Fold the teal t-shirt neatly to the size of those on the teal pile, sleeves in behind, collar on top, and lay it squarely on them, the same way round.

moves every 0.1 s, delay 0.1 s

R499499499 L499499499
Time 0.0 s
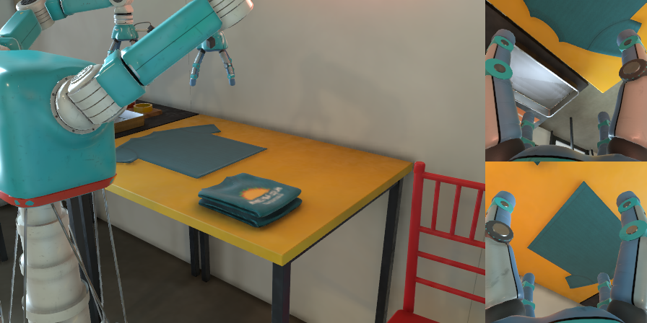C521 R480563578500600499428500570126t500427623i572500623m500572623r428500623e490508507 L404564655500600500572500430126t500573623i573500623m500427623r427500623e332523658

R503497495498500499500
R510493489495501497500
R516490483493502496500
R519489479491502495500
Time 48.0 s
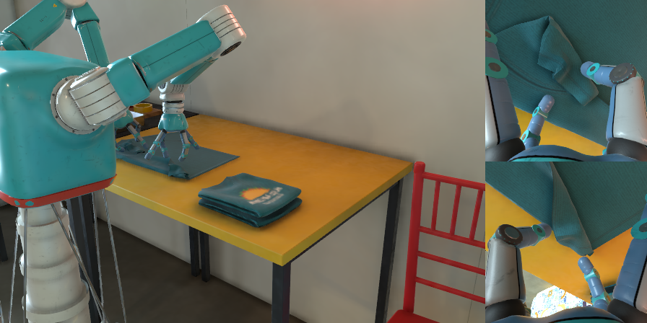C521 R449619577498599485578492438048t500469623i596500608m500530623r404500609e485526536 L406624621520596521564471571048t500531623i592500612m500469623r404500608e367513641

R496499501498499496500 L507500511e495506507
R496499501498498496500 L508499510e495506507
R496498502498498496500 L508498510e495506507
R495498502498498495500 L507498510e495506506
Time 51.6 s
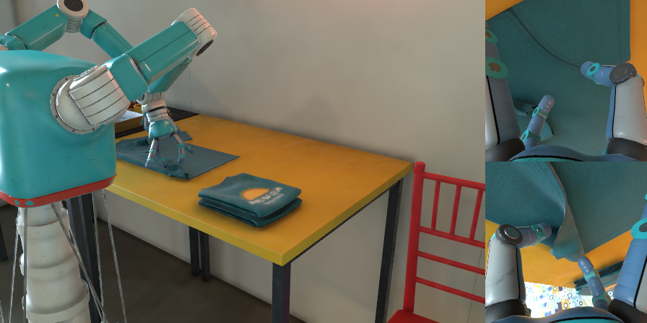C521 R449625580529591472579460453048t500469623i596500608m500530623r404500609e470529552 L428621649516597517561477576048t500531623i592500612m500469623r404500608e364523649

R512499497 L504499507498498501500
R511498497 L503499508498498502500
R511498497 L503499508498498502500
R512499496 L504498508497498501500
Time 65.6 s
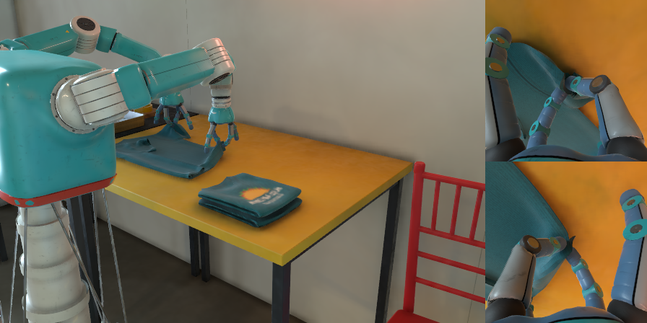C521 R483624617500600500580500440002t500491622i575500622m500506620r425500622e480546549 L436620666501600502547498588000t500508621i576500621m500494621r425500622e371538650

R497495496 L493490491503501498500
R497496496 L492491489503501498500
R497495496501500500500 L492491488503501497500
R496495495 L491491487504501497500
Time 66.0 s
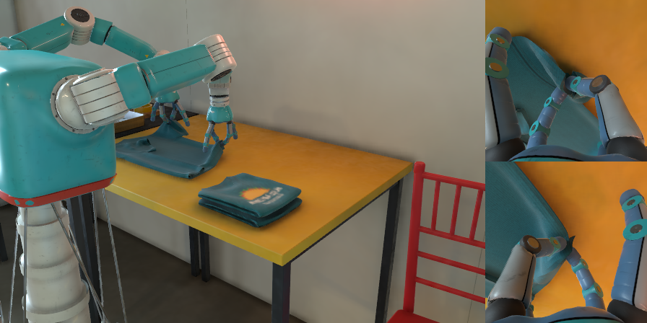C521 R482622616501600501580500439002t500491622i575500622m500506620r425500622e481543547 L433616662505600506548492588000t500508621i576500621m500494621r425500622e365530651

R496495495501500499500 L490492487504501497500
R496496494 L490493485504501496500
R496497494501500499500 L490494485505501496500
R496497494 L489494484505501496500
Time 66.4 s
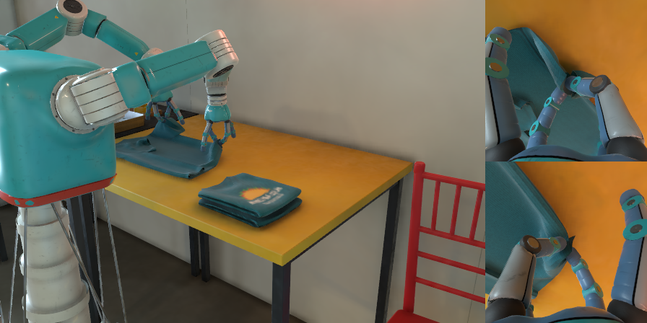C521 R480621614502600502580500440002t500491622i575500622m500506620r425500622e483540545 L429614656511599512548485586000t500508621i576500621m500494620r425500622e361522650

R496497494501500499500 L489494484505501496500
R496497494 L489496484505501496500
R495497494501500499500 L489497484505501496500
R496497494 L489497483505501496500
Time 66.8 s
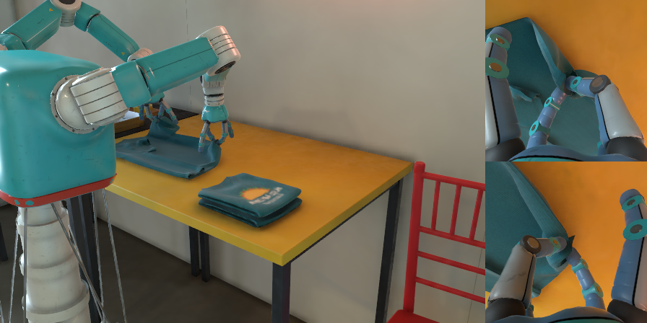C521 R479620612503600503580499439002t500491622i575500622m500506620r425500622e484538543 L425612650517597519548475584000t500508622i576500621m500494620r425500622e358515648

R496498494 L488498483505501496500
R496498494501500499500 L488499484505501496500e494497500
R495499494 L489500484505501496500e494501503
R495499494501500499500 L489502484505501496500e498500501
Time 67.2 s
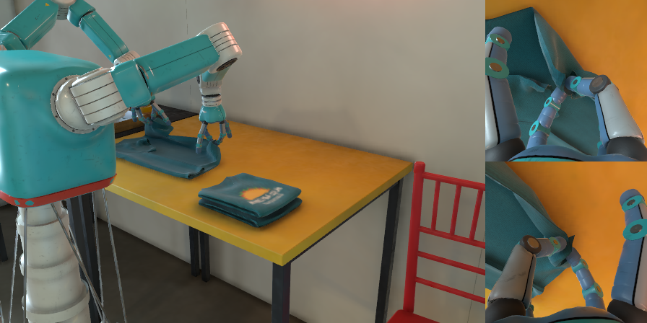C521 R477620609505600505580499439002t500491622i575500622m500506620r425500622e485536541 L420612643523594525548466581000t500508622i576500621m500494620r425500622e356513647

R496499494 L490502485504501497500e501499499
R497500494 L491502485504501497500e502501499
R496500495501500500500 L491503487504501497500e502503501
R496500495501500499500 L491504487504501497500e503505502
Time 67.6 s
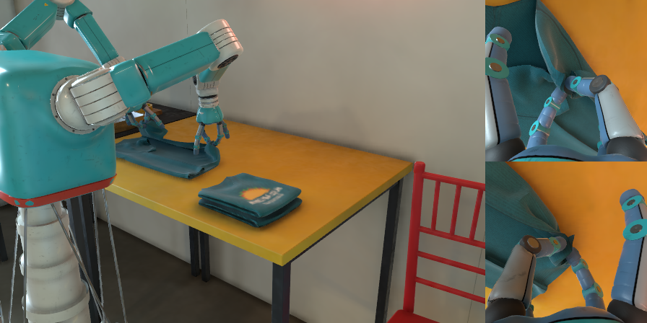C521 R475621607505600505580499439002t500491622i575500622m500506620r425500622e485534540 L415614637529591530547459578000t500508622i576500621m500494620r425500622e356513647

R497500496 L492504488504501497500e504506502
R498500497 L495502492e503504501
L498500497e501501501
Le501500500
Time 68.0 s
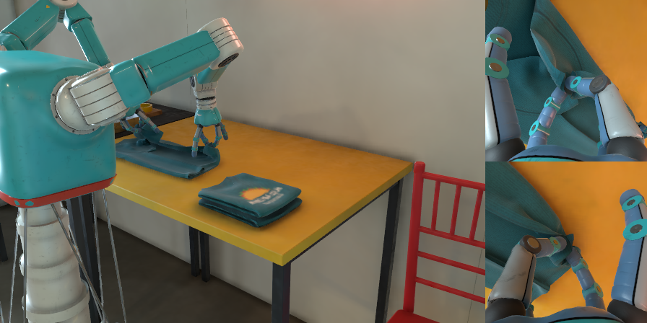C521 R474621606506600506580499439002t500491622i575500622m500506620r425500622e485534540 L413615634532589534546454576000t500508622i576500621m500494620r425500622e357514647

hold
hold
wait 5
L499499499
R498499498501500500500 L496502496502500499500
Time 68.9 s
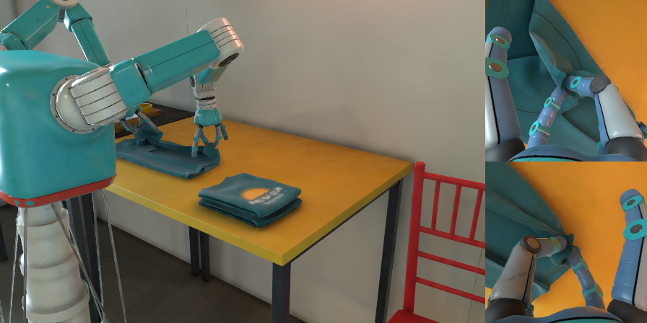C521 R474621606506600506580499439002t500491622i575500622m500506620r425500622e485534540 L413615634532589534547455576000t500508622i576500621m500494620r425500622e357514647

R497501497 L494505492503500498500
R498501497 L494507491503501498500
R499501497500500499500 L495507492502501498500
R499502497 L495507494502500498500
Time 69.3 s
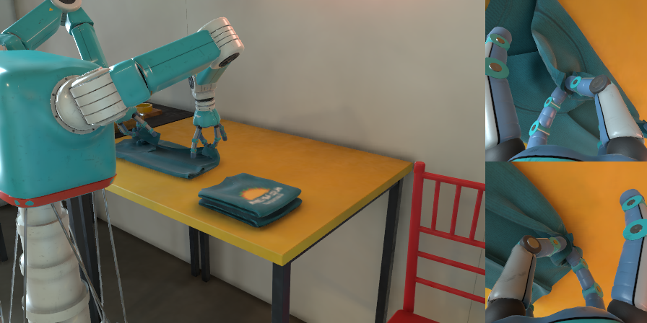C521 R474622605506600507580499439002t500491622i575500622m500506620r425500622e485533540 L410618631534587536546451574000t500508622i576500621m500494620r425500622e360518648

R498502497 L496507495
R498502498 L497508496501501499500
R499502499 L498507497
R499501499501500500500 L498504499
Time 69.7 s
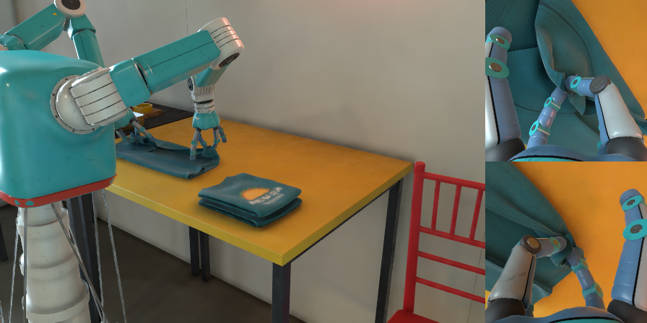C521 R473623605507600507580499439002t500491622i575500622m500506620r425500622e485534540 L409622630536585537546449573000t500508622i576500621m500494620r425500622e361521649

hold
L500499499
R500498500
hold
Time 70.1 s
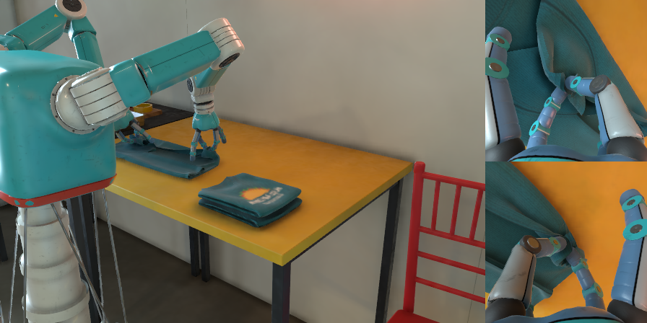C521 R473624605507599507580499439002t500491622i575500622m500506620r425500622e486534539 L409623630536585537546449573000t500508622i576500621m500494620r425500622e362523650

hold
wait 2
R499499498 L498499498
R498498496 L497499497
R498498494 L497499496
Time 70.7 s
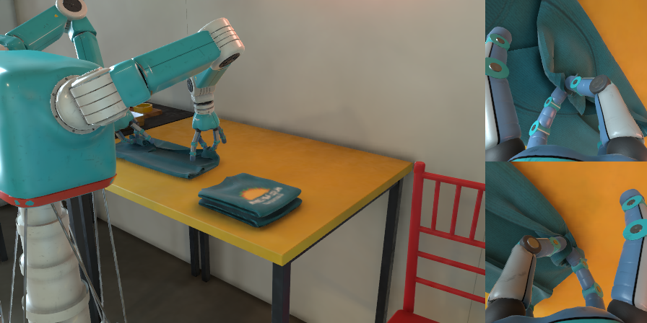C521 R473624604507599507580499439002t500491622i575500622m500506620r425500622e486534539 L409623629536585537546449573000t500508622i576500621m500494620r425500622e362523650

R498498493 L497500496
R498498494 L497500496
R498498495 L497499496
hold
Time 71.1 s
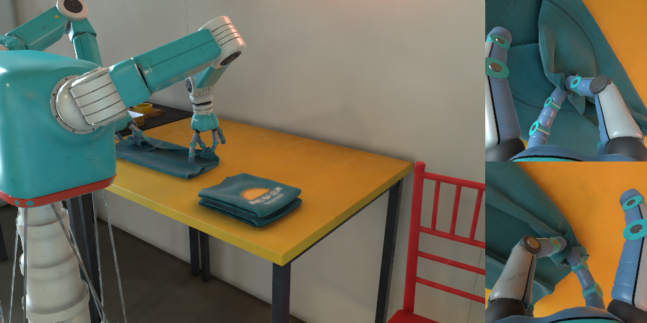C521 R472624602507599507580499439002t500491622i575500622m500506620r425500622e486532538 L407623628536585537546449573000t500508622i576500621m500494620r425500622e362524650

hold
hold
Ri501500500 L499499498
R499498499t500499499i506500498m500500499r495500498 L499498497499500501500t500501499i505500498m500500499r494500497
R499498499499500500500t500488501i512500494m500514502r489500494 L498498497498500502500t500513501i511500494m500486502r486500492
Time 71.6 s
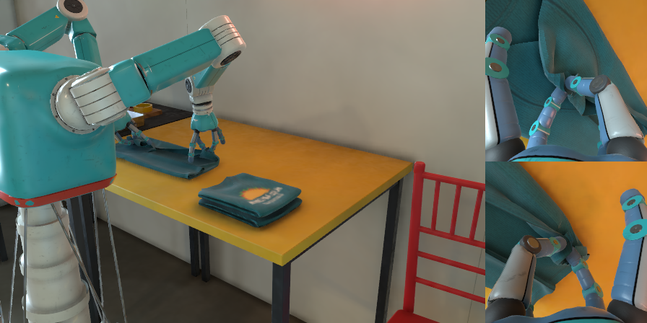C521 R472624601507599507580499439002t500490622i577500621m500506620r424500621e487532538 L407623627536586537546450573001t500508622i576500621m500494620r424500622e363524650

Rt500480502i512500493m500523503r485500491 L498498498498500502500t500522502i515500491m500476503r486500491
R499498499499500501500t500481502i511500492m500523503 L497498497497500503500t500520502m500477503r489500493
R499497498i510500492m500515502r491500493 L498497496497501503500i510500493r490500492
Rt500496500i509500493r493500495 L498497496497501503500i507500495
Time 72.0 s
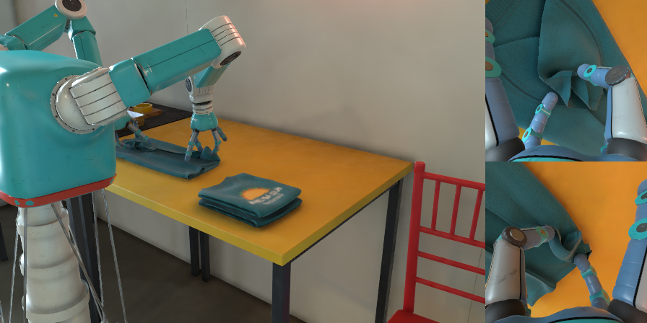C521 R472623601506600506579499439041t500472623i589500614m500526623r411500614e486532538 L406623626532588534548454575041t500528623i590500613m500474623r410500613e362523650

R499497499499500500500i505500496 L497498497497500503500i505500496r495500496
R499498499499500501500i503500498r497500498 L497498496497500503500
R499498498r499500499 L497498496498501503500
R499498498 L497498496498501503500i502500498
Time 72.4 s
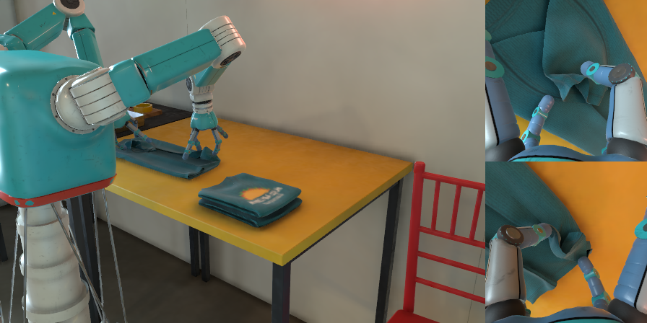C521 R472623601505600505580499439048t500469623i596500609m500530623r404500609e487532538 L405622625529591530550459576048t500531623i594500610m500469623r403500608e361521649

R499497499499500500500 L497498497497500502500
R499497499499500501500 L498498497497500502500
R499498499 L498498497498501502500
R499499498 L498498497498501502500
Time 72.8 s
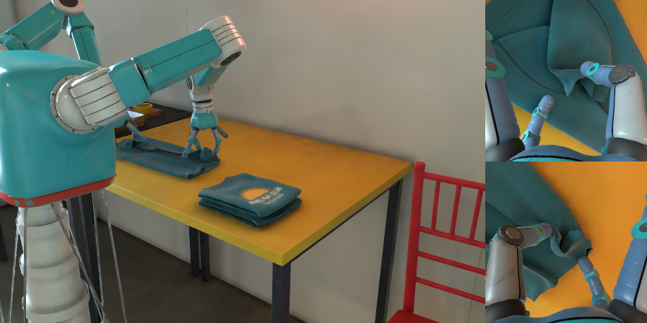C521 R471622601504600504579500439048t500470623i596500608m500530623r404500609e487533538 L404622623526593526552464577048t500531623i594500610m500469623r403500608e360520649

L498498498498500502500
R499498499499500500500
hold
hold
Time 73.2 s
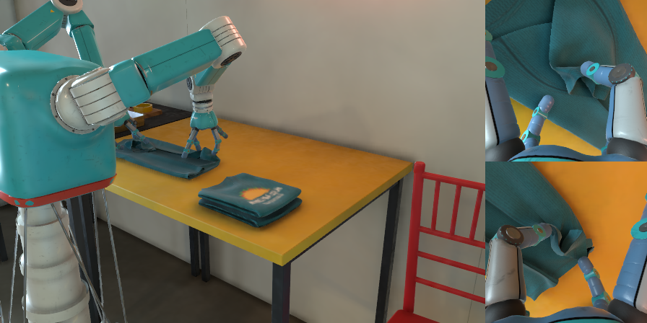C521 R471622600503600503579499439048t500470623i596500608m500530623r404500609e487533538 L404622623524594524553466578048t500531623i595500610m500469623r404500608e360519649

L499499499
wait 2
R499497500 L500495500497501503500
R499495500 L500491501494501506500e496487494
R498493500 L501488502493500507500
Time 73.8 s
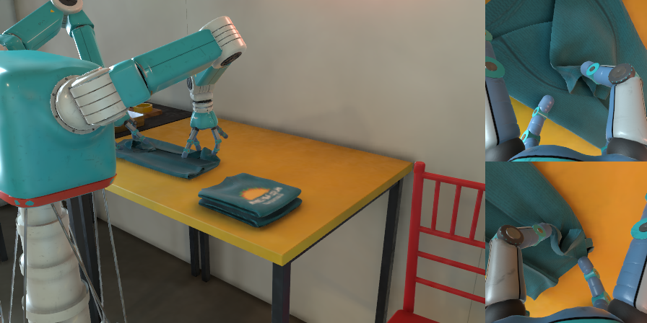C521 R471622600503600503579499439048t500470623i596500608m500530623r404500609e487533538 L404622623522595523555469578048t500531623i595500610m500469623r404500608e359518649

R498492500 L502489502492500507500
R498492501 L504492504491501508500
R498492501 L507495507489501510500
R499493500 L510496508488500511500
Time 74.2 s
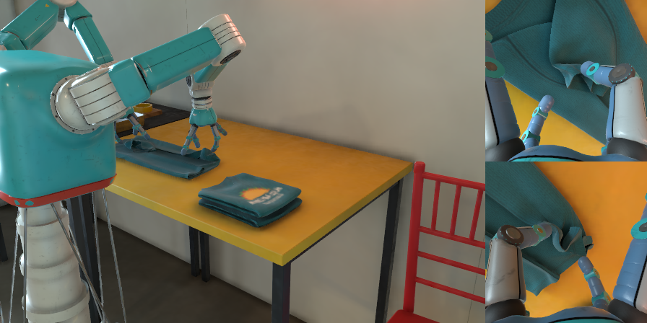C521 R471619601503600503579499439048t500470623i596500608m500530623r404500609e486531537 L405618624509599510558486580048t500531623i595500610m500469623r404500608e357514648

R499495500 L510497508488500510500
R498496501500500499500 L509497508488501510500
R498498501499500499500 L508497507488501510500
R498499501498501498500 L506501505489501509500
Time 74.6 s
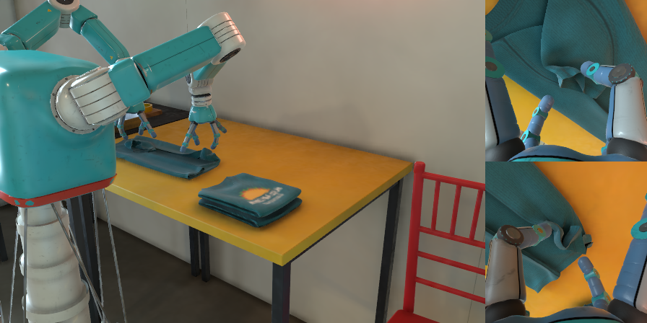C521 R470618601504600503579499439048t500470623i596500608m500530623r404500609e486530538 L410617628493600493559510580048t500531623i595500610m500469623r404500608e358522651

R498499501498501498500 L505505504491501507500
R497498501498501498500 L503507504492501507500
R497499501498501498500 L503507504493501507500
R497499502498501497500 L503507503493501506500
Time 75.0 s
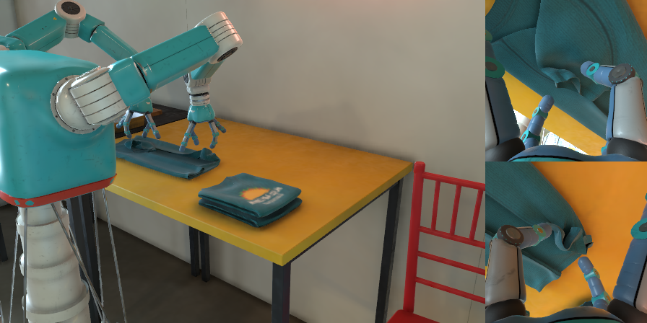C521 R470618602506600500579495439048t500470623i596500608m500530623r404500609e484530540 L412619629483597481558525578048t500531623i595500610m500469623r404500608e361528653

R497499502497501497500 L502507502493501506500
R497499502497501497500 L497505496
R497499502497501497500 L493502489498500501500
R497498502497501497500 L491499487
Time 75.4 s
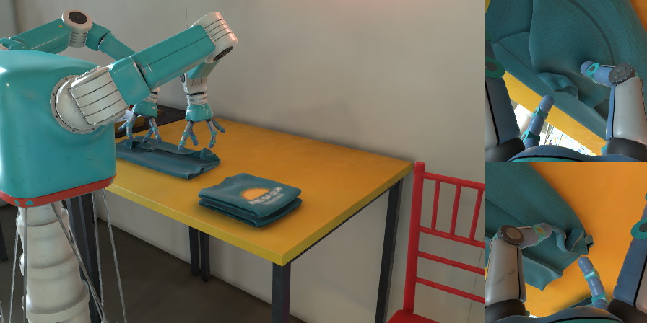C521 R469618603511599495577489438048t500470623i596500608m500530623r404500609e480531544 L412622629474593473556537574048t500531623i595500610m500469623r404500608e364534653

R496499503497501497500 L492498488
R497500503497502497500 L492498489
R496499502497502496500 L493499489
R496498502497501496500 L493499489
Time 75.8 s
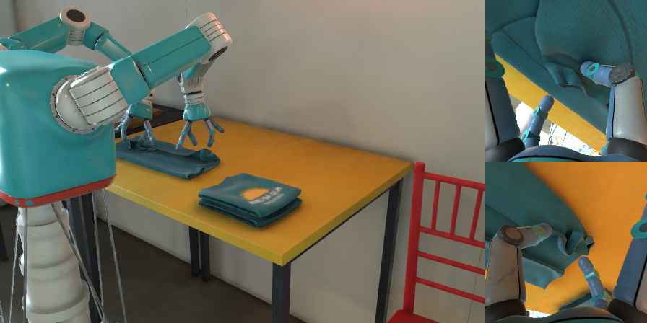C521 R468618605515598490575482437048t500470623i596500608m500530623r404500609e477532548 L408622624474593473556537574048t500531623i595500610m500469623r404500608e362533653

R496499503497501497500 L493498489
R497499503497501497500 L492498489e500494498
R497500502497501497500 L492499488
R496499502496501496500 L493499488
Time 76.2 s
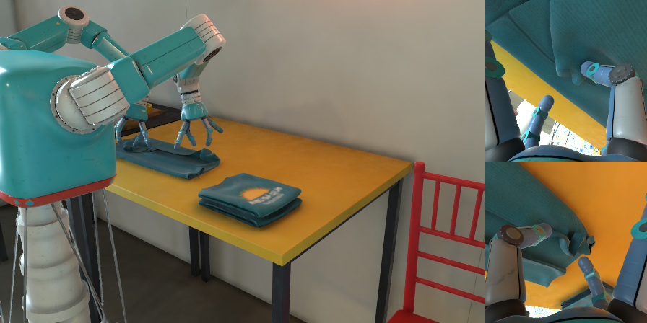C521 R467618606519597486574477436048t500470623i596500608m500530623r404500609e474533551 L405622620474593473556537574048t500531623i595500610m500469623r404500608e362531653

R496499503497501496500 L493498489
R496499503497501497500 L493498489
R497499502497502497500 L492498489
R497499502497501497500 L492499489
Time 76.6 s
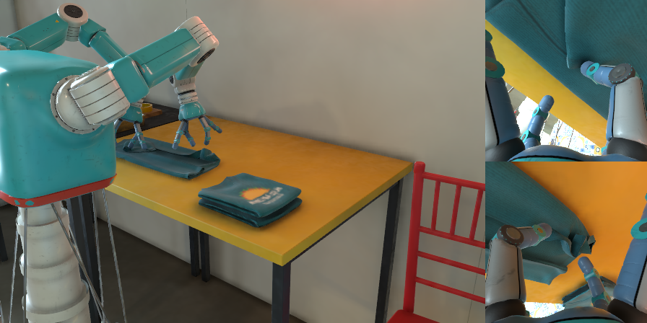C521 R465618607523595480571470437048t500470623i596500608m500530623r404500609e469534554 L402622615474593473556537574048t500531623i595500610m500469623r404500608e362529653

R497499502497501497500 L493499489
R497499502498501498500 L493498488
R498499501498501498500 L493497488
R498499501498501497500 L494494491
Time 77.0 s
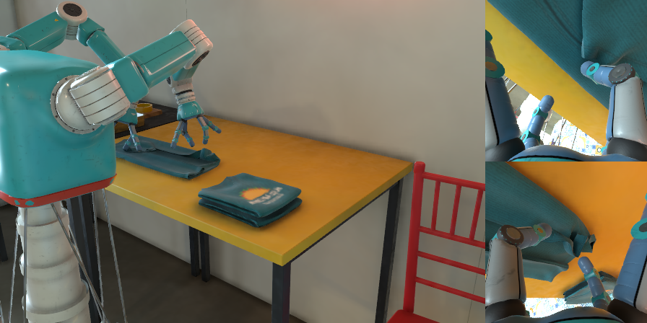C521 R464618608526593476569464437048t500470623i596500608m500530623r404500609e465537558 L398622610474593473556537574048t500531623i595500610m500469623r404500608e361528652

R498499501498501497500 L495490493501500500500
R498499501498501498500 L495488494
R498499501 L496488494
R499499500499500499500 L497492496
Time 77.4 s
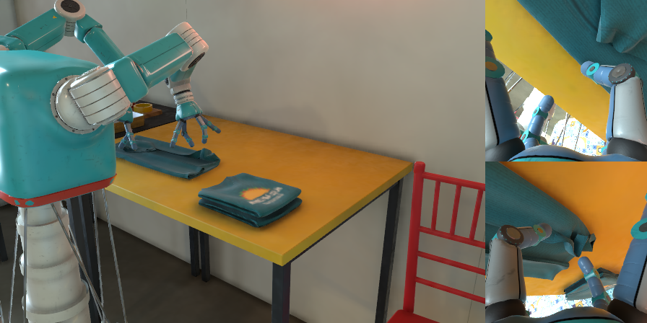C521 R464619609529592472567460437048t500470623i596500608m500530623r404500609e462538559 L396618608474593473556537574048t500531623i595500610m500469623r404500608e360524651

hold
hold
R499498500
R499499500 L500498499
R500502499 L501497499500502499500
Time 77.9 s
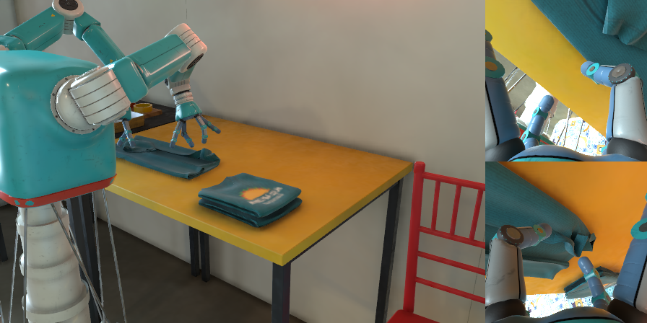C521 R464619609529591471566459437048t500470623i596500608m500530623r404500609e462539560 L396617607474593473556537574048t500531623i595500610m500469623r404500608e360524651

R502505498 L501497499500504499500
R502507497 L501496499500505498500
R502508497 L502496499501506498500
R502508497 L502495500501506498500
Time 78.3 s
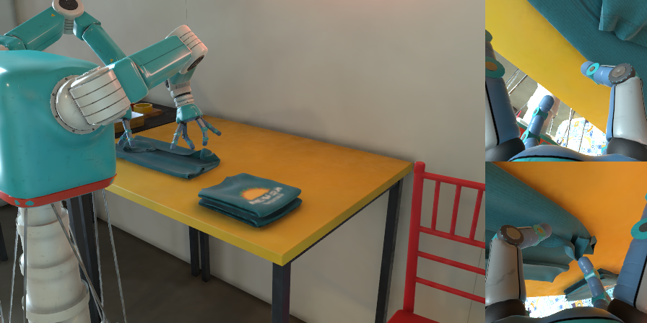C521 R465622608529591472566459437048t500470623i596500608m500530623r404500609e463540560 L397616607475593475561536571048t500531623i595500610m500469623r404500608e360523651

R502506497 L503495500501507498500
R504503495 L503495499501507497500
R506501493 L502494499501507497500
R508499492 L502494499500508498500
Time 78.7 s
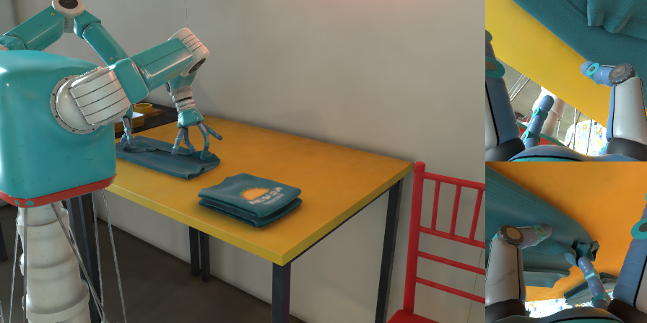C521 R466624607529591472566459437048t500470623i596500608m500530623r404500609e464541559 L398615607476595478569532565048t500531623i595500610m500469623r404500608e360522650

R507499492 L503494500501508498500
R508498492e507494495 L503495499501509497500
R507498492e506494495 L503494499501509497500
R507498492e506494495 L503493499501509497500
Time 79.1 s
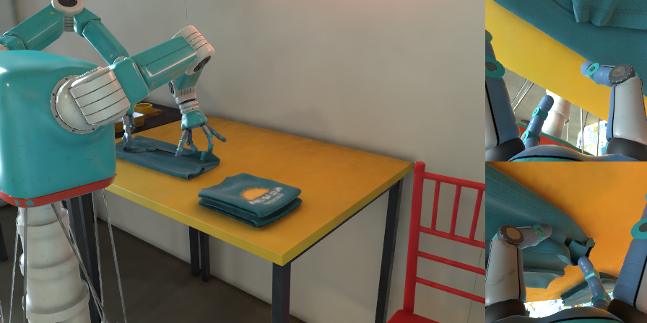C521 R470624603529591472566459437048t500469623i596500608m500530623r404500609e467538556 L399613607477596482578529556048t500531623i595500610m500469623r404500608e361521650

R507499492 L503493499501510496500
R508499492 L504493499501510496500
R507499491 L503493499501510497500
R507499490 L504493500501510497500
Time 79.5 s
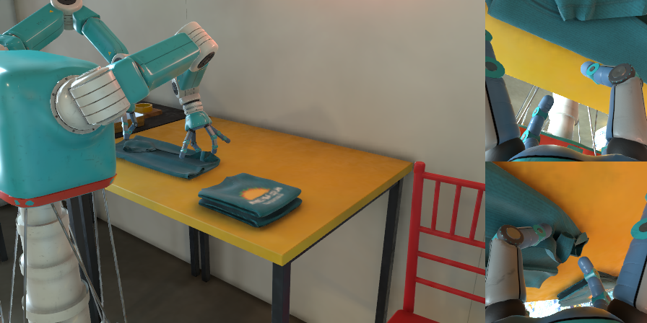C521 R472624600530591472566459437048t500469623i596500608m500530623r404500609e470537555 L401611607479597486585525546048t500531623i595500610m500469623r404500608e361520649

R508498490 L503493499501510497500
R507498490 L503493499501510496500
R507498490 L503493499501511496500
R507499491 L504493500501511496500
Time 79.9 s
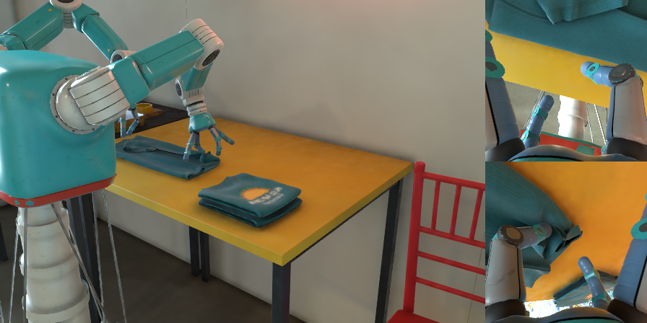C521 R476624596529591472566459437048t500469623i596500608m500530623r404500609e474535551 L403608607483598490593519530048t500531623i595500610m500469623r404500608e361519648

R508499491 L504493500501510497500
R507499491 L503493500501510497500
R507499491 L503493499501510497500e500495497
R507498491 L503493499501510496500
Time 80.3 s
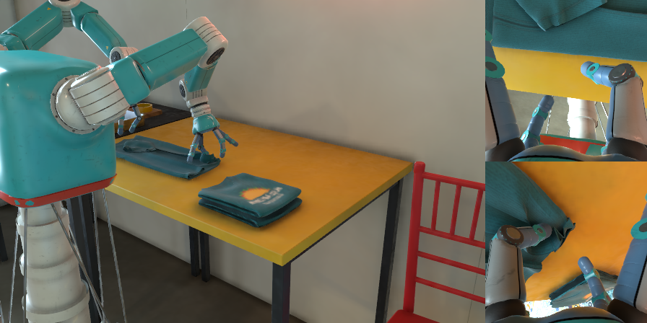C521 R479625592529591471566459437048t500469623i596500608m500530623r404500609e477533548 L405606607486599494598514516048t500531623i595500610m500469623r404500608e360517648

R506498491 L504494499501510497500
R507498492 L503494500501509497500
R507499492 L503494500501509497500
R507499492 L503493499501509497500
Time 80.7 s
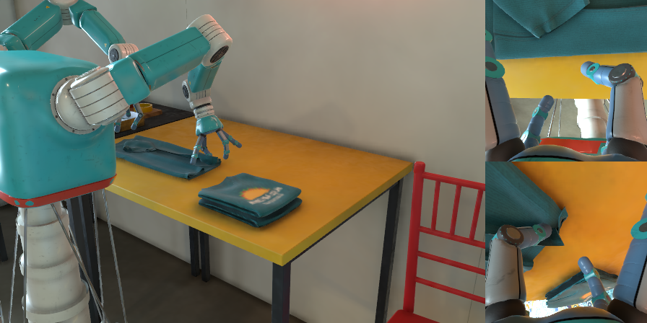C521 R482625588529591471566459437048t500469623i596500608m500530623r404500609e479532546 L406603607491600497600509501048t500531623i595500610m500469623r404500608e360516647

R506499491 L503494499501509497500
R506499491 L502494499501508497500
R507498492 L502494500501507497500
R506495493 L502495500501507497500
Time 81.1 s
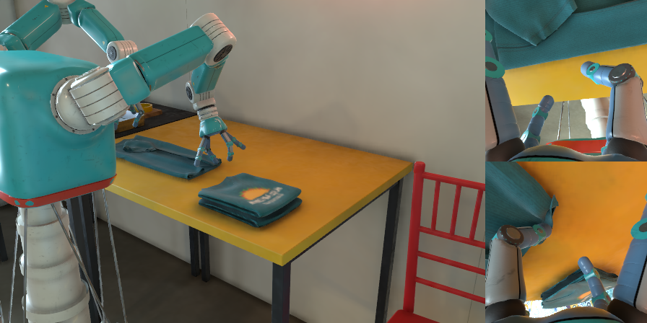C521 R485625585529591471566459437048t500469623i596500608m500530623r404500609e482531543 L408601607495600499599505489048t500531623i595500610m500469623r404500608e359515647

R504492495 L502495499500507498500
R503490495 L502495499500506498500
R503490495 L502496500501506498500
R504490495 L502496499501505498500
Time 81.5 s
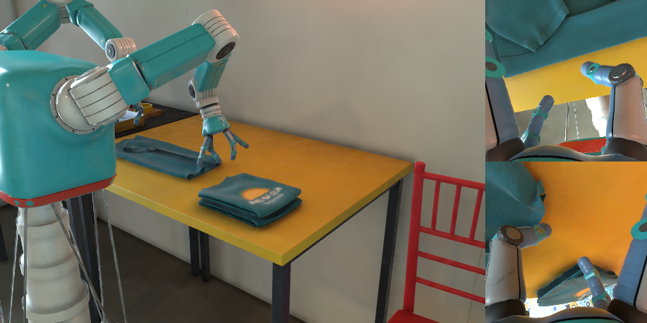C521 R487622583529591471566459437048t500469623i596500608m500530623r404500609e483529540 L409600607498600499598502479048t500531623i595500610m500469623r404500608e358515648

R503491496 L501496499500504499500
R501494497 L500497499500503499500
hold
hold
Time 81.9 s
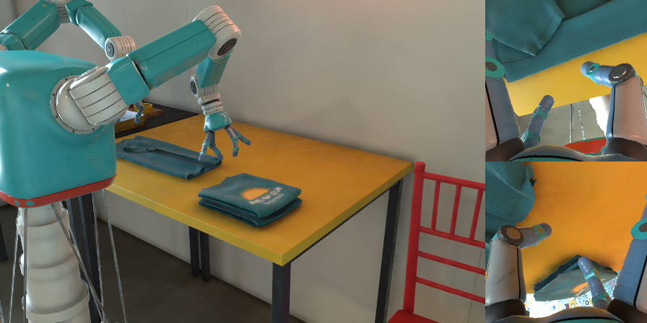C521 R488619581529591471566459437048t500469623i596500608m500530623r404500609e484527539 L410599607500600500596500474048t500531623i595500610m500469623r404500608e358515648

hold
hold
Le500508505
Le499515509
R502496498501500500500 L502500500t500504500m500496500e501516508
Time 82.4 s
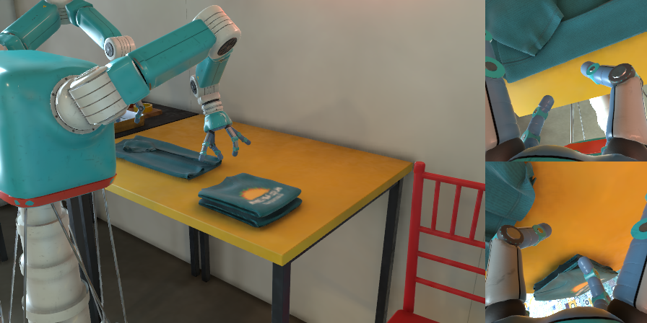C521 R488619581529591471566459437048t500469623i596500608m500530623r404500609e483527539 L410599607500600500596500474048t500531623i595500610m500469623r404500608e357518650

R507488491502499502500 L510502497500502500500
R511480485503498504500e511482476 L518503494500504500500
R513478482504498505500 L521503493500505500500
R513478483503499505500 L521503494500505500500
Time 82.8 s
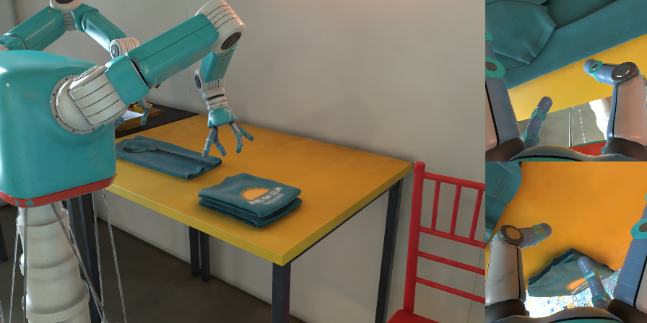C521 R492613576526594476569465437048t500469623i596500608m500530623r404500609e487521530 L416601605500600500595500469056t500535623i595500610m500465623r404500608e363522649

R513479483503499505500 L521504494500505500500
R513478483503498504500 L521504493500505500500
R513477482504498504500 L521504493501505500500
R512478482503499505500 L520503493501504499500
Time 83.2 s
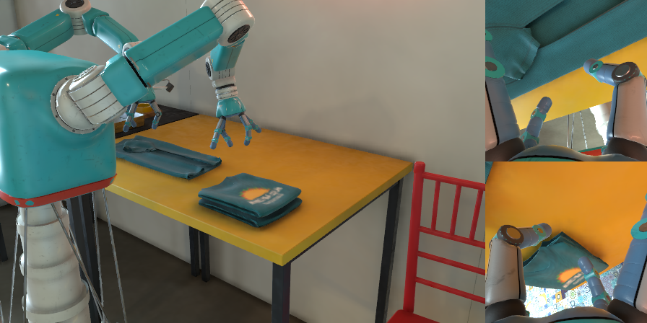C521 R497604569520596482573473437048t500469623i596500608m500530623r404500609e492516516 L425603603499600500593501462056t500535623i595500610m500465623r404500608e372525645

R513481482503499505500 L521503494500504499500
R514484481504498505500 L521504494500505500500
R514485480504498505500 L520504494500505500500
R515485479504499505500 L521503493500505500500
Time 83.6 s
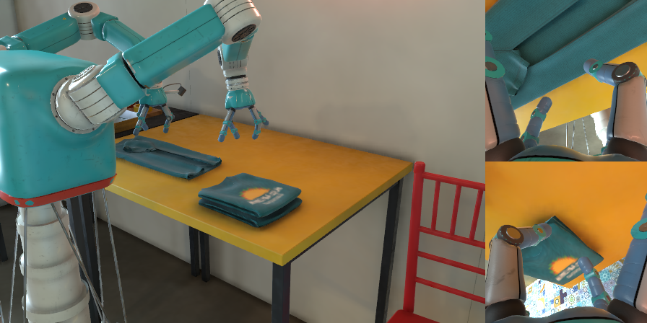C521 R503597561513598488576482438048t500469623i596500608m500530623r404500609e495515501 L434605600499600500590500456056t500535623i595500610m500465623r404500608e379529640

R514485480504499505500 L521503494500505500500
R514484480504499505500e502499468 L520505494500504500500
R514484480504499505500e501500469 L519507493500504499500
R514485480504499505500e501503470 L518509492500503499500
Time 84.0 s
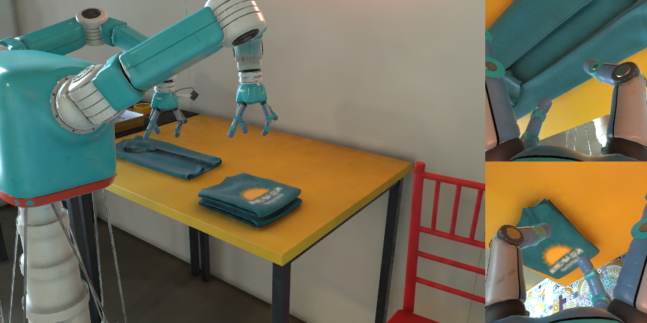C521 R509591552506600495578492438048t500469623i596500608m500530623r404500609e496515487 L443608597499600500587500450056t500535623i595500610m500465623r404500608e386533635

R515485480505499505500e500504471 L518510492500503500500
R513486483504499504500 L518511493500503500500
R507492490502499502500 L518510493500503499500
R501497497 L517510493500503499500
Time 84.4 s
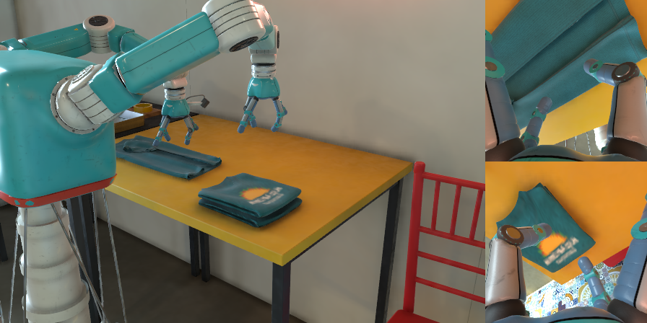C521 R514587546500600500579500439048t500469623i596500608m500530623r404500609e495516477 L451613593500600500584500446056t500535623i595500610m500465623r404500608e392538629

L517510493500503500500
L518510492501503500500
L518510492500503500500
L517510492500503500500
